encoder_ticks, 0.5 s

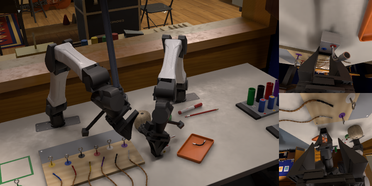R joints 24 23 77 67 55 -72, 415 -76 133, -6 60 -80, -99 -15 -4, 75. L joints 32 28 94 38 71 -43, 416 48 18, 10 -45 -89, 98 21 0, 35. Camera 1394 -295 856, -84 24 -49, 30 95 -4
2316,2307,2921,2813,2673,1230,75,2407,2367,3117,2484,2851,1560,35

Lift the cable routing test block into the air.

2317,2308,2918,2813,2673,1232,65,2407,2367,3117,2485,2851,1560,52
